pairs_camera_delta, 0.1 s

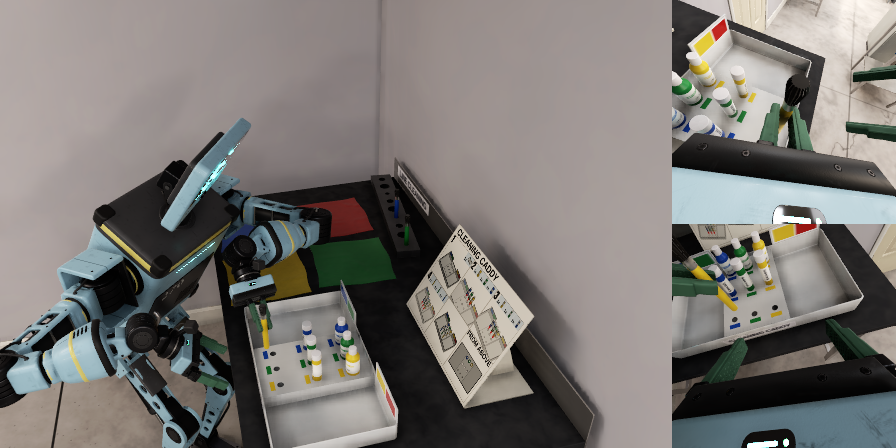R -271 337 1484, 77 46 44, 17 51 -84, 110. L -180 256 1574, 35 88 -33, -91 23 -34, 14. Base. Camera 1216, -2 -85 -53

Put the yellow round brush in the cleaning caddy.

R: position x=+0 y=+0 z=+0 | L: position x=+17 y=+32 z=-22 rotation rx=-0.3 ry=+0.1 rz=+0.0 grip=-6 | base forward=+0 left=+0 turn_left=+0.0
